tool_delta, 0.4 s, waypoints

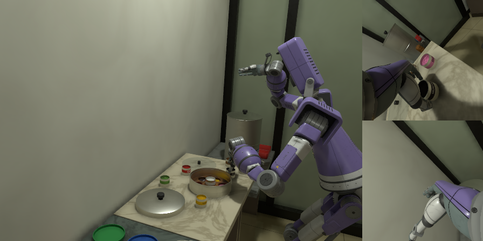R 367 196 1871, -97 17 15, 17 12 98, 96, tips 15 -12 123, 21 106 124, 4 106 125, -13 107 122. L 294 703 1536, -28 95 13, -42 0 -91, 41, tips 15 -9 124, 15 -85 125, 6 -43 74, -10 -40 66. Base. Camera 744, 1 27 96, 100 -3 0

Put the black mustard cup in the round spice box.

R500500500 L500500501500500500493t500495500i500505500m500500500r500500500
